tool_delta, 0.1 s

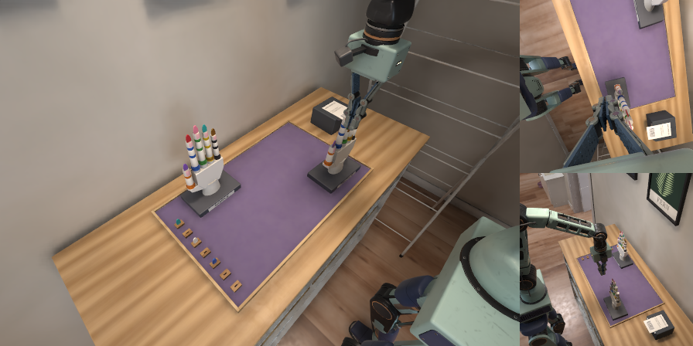R 217 371 492, -1 100 -1, -68 0 73, 1. Base. Camera 658, 0 75 66, 100 0 0

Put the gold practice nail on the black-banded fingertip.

R452512475501499501499 B500500500
